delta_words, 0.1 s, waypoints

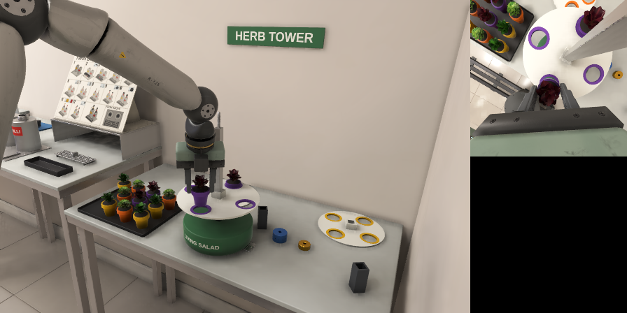R -78 365 745, -3 98 20, 99 0 14, 46. Base. Camera 560, 1 35 94, 100 -2 0

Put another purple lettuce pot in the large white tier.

R right 1 down 42 near 1 close 5 B500500500
